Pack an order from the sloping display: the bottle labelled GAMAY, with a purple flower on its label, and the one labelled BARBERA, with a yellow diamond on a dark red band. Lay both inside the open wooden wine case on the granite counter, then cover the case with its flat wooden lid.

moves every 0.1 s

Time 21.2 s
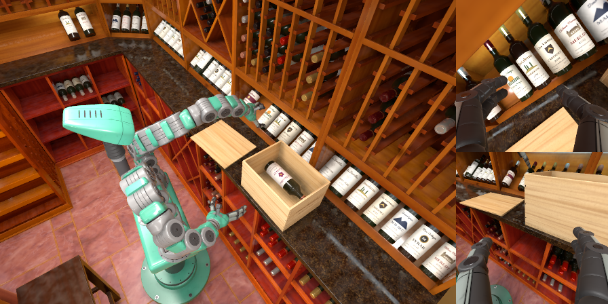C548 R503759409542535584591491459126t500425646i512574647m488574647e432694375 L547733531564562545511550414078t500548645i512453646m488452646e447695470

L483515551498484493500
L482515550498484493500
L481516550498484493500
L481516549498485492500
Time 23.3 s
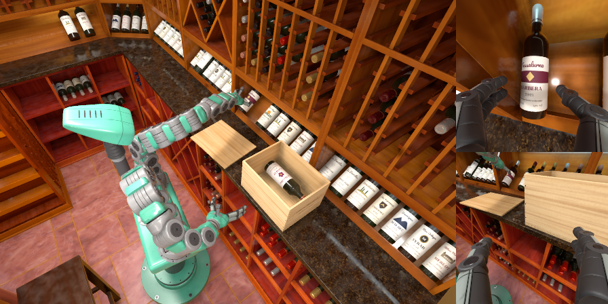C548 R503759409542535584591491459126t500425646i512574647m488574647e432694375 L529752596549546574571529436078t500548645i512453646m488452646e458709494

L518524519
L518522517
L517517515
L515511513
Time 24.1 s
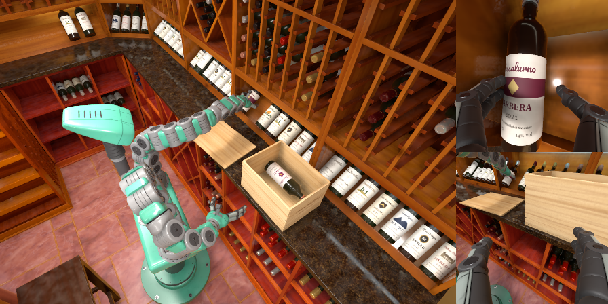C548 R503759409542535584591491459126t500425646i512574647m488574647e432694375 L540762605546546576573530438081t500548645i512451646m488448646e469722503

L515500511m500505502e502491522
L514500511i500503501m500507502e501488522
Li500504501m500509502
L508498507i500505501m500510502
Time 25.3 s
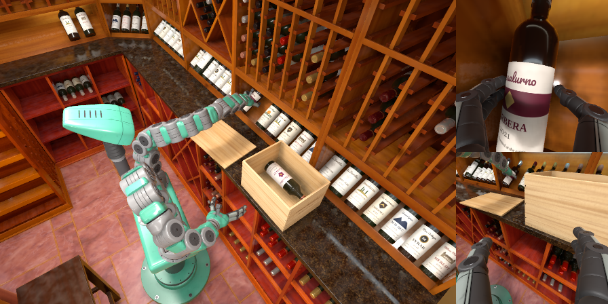C548 R503759409542535584591491459126t500425646i512574647m488574647e432694375 L544762608548546574571529436076t500545645i512452646m488451646e470721509

Lt500495500
Lt500495500
Lt500496500
Lt500496500
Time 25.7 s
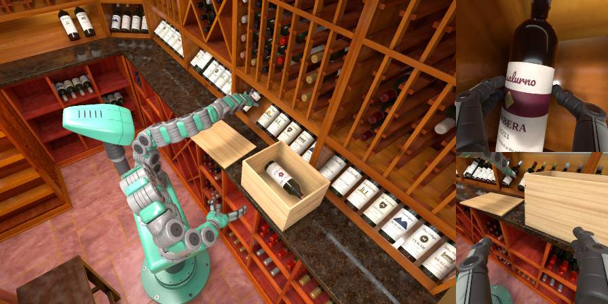C548 R503759409542535584591491459126t500425646i512574647m488574647e432694375 L544762608548546574571529436071t500539645i512452646m488451646e470720509

Lt500501500
Lt500487498i500512500m500512500
Lt500474493i500523498m500523498
Lt500464488i500531496m500532496
hold
Lt500464487i500531495m500533495
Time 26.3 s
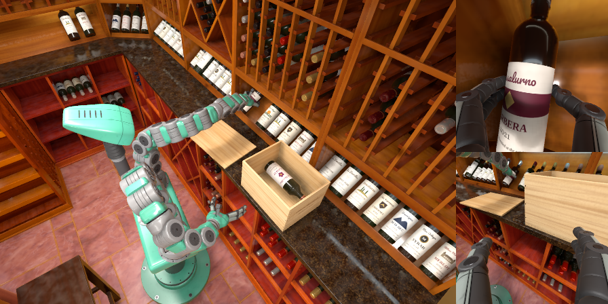C548 R503759409542535584591491459126t500425646i512574647m488574647e432694375 L544762608548546574571529436066t500537645i512454646m488452646e470720509

hold
hold
L498491497499500501500
L494483493498500503500
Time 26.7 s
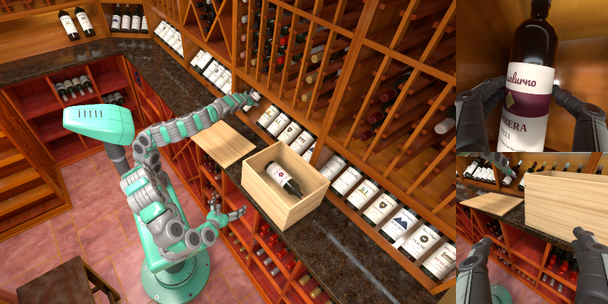C548 R503759409542535584591491459126t500425646i512574647m488574647e432694375 L544761608548548574571529436066t500537645i512455646m488453646e469720509

L491475489498501503500
L491475485498501504500
L492479479499502505500
L494488471500503506500
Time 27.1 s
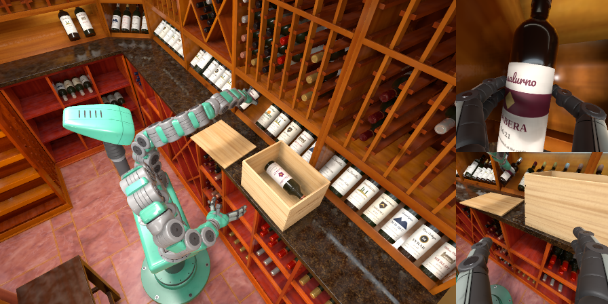C548 R503759409542535584591491459126t500425646i512574647m488574647e432694375 L540754601546553571568531433066t500537645i512455646m488453646e466713506

L494495464501504506500
L493498460502504507500
L491496455503505507500
L491493450503507507500
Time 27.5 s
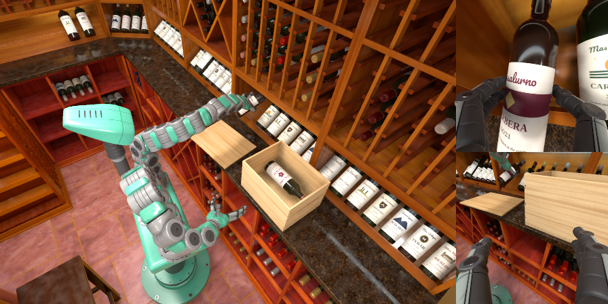C548 R503759409542535584591491459126t500425646i512574647m488574647e432694375 L537754584546555570560539430066t500538645i512455646m488453646e462711492

L493487446503508507500
L493484446503509508500
L496481446502511508500
L498478445502512507500
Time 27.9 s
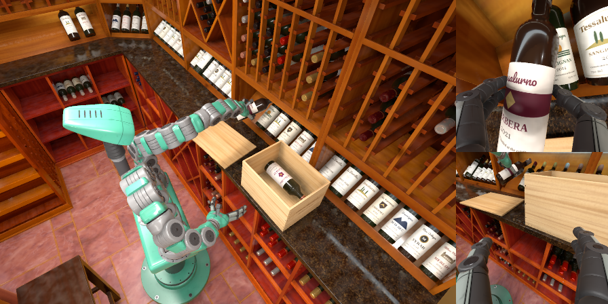C548 R503759409542535584591491459126t500425646i512574647m488574647e432694375 L535749562550558565545547424066t500538645i512456646m488454646e454707476

L500477445502513507500i500529495m500530495
L501478446501514507500
L502481446501515508500
L503481445501516508500
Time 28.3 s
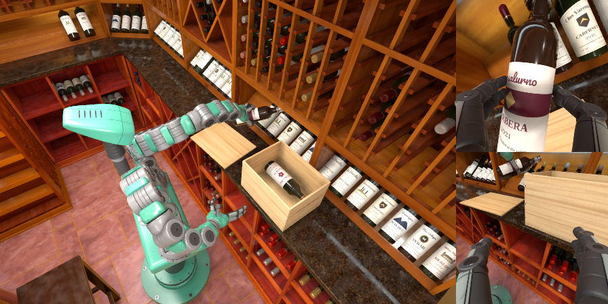C548 R503759409542535584591491459126t500425646i512574647m488574647e432694375 L536741539556562555524552418066t500538645i512456646m488454646e445700467

L503482445501516508500
L502483446501516508500
L503481446501516507500
L504479446501516506500
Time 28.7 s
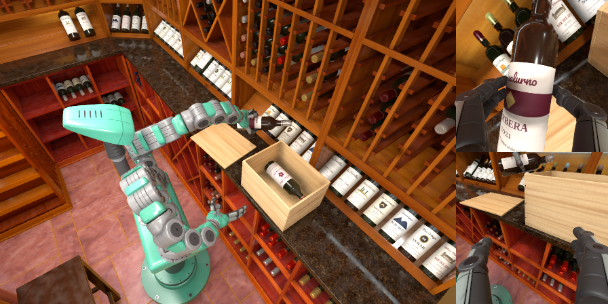C548 R503759409542535584591491459126t500425646i512574647m488574647e432694375 L538736517560568543499554416066t500538645i512456646m488454646e439695462

L506476446501517505500
L505477448501517505500
L507476449500517504500
L508478448500517505500
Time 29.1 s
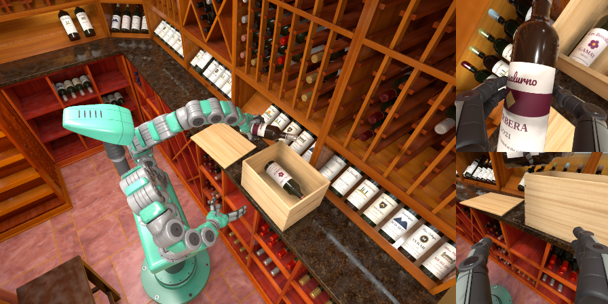C548 R503759409542535584591491459126t500425646i512574647m488574647e432694375 L541727495563572529476554419066t500538645i512456646m488454646e436689460

L510482448500518505500
L511484446500518505500
L512488447500518505500
L513492446500518505500
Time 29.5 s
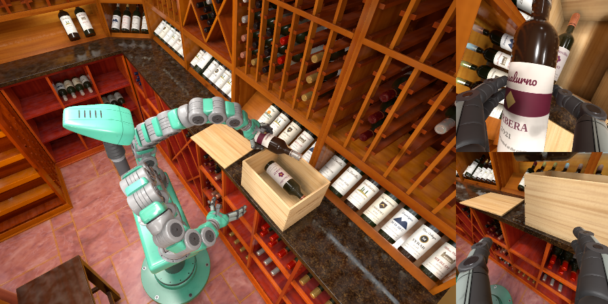C548 R503759409542535584591491459126t500425646i512574647m488574647e432694375 L546723473562577513452551429066t500538645i512456646m488454646e440686463

L513496447499518505500
L511498448499517505500
L511502452499516505500
L510503456499515505500e534513513
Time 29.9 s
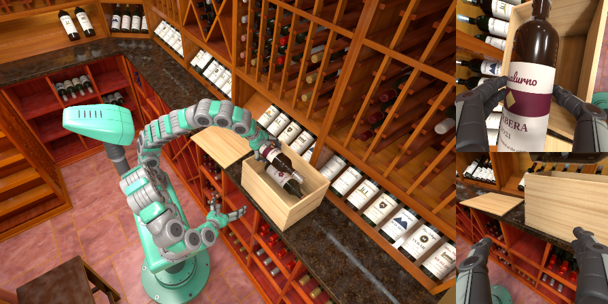C548 R503759409542535584591491459126t500425646i512574647m488574647e432694375 L551725452557582499433546442066t500538645i512456646m488454646e451688466

L509505467499512504500e532514513
L506504477499509503500e524512511
L503500489499505501500e513507506
L501498497e505503503
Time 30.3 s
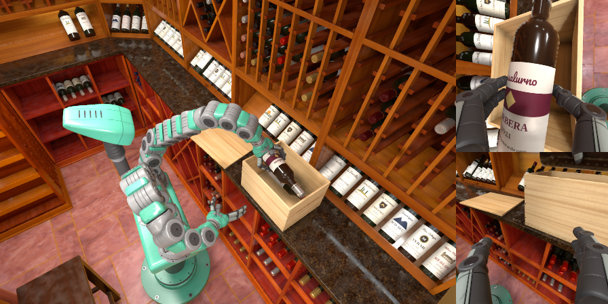C548 R503759409542535584591491459126t500425646i512574647m488574647e432694375 L553727443554584492426543449066t500538645i512456646m488454646e462693470

Le500501501
hold
hold
L499498501499498501500
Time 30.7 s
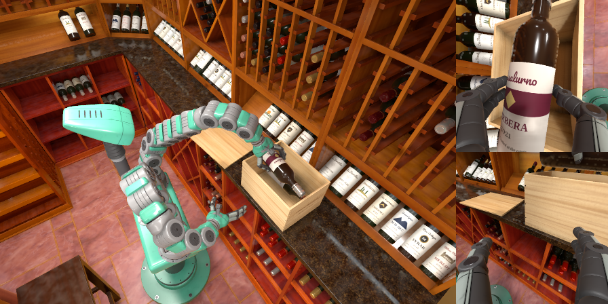C548 R503759409542535584591491459126t500425646i512574647m488574647e432694375 L553727443554584492426543448066t500538645i512456646m488454646e462693470

L499500501498496502500
L499502502497495503500
L499502502497494503500
L500504503497495503500
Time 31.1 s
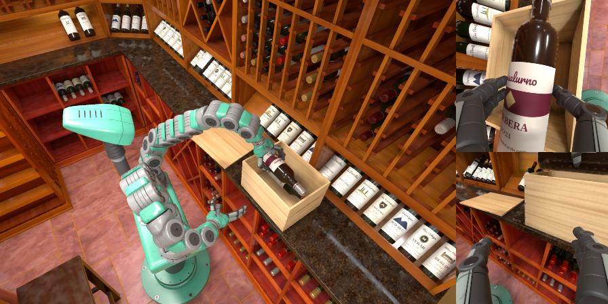C548 R503759409542535584591491459126t500425646i512574647m488574647e432694375 L553729444551586493428537441066t500538645i512456646m488454646e464693471

L502507502498497503500
L502511504498498503500
L502515506497499504500
L502517506497500504500
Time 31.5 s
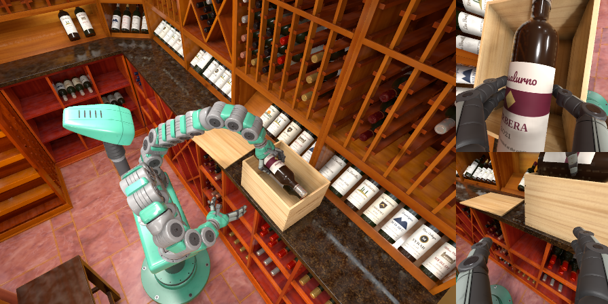C548 R503759409542535584591491459126t500425646i512574647m488574647e432694375 L555736446546588490428531438066t500538645i512456646m488453646e466695472

L503519505497500505500
L503524502496500506500
L504530504495500507500
L503536503494500509500
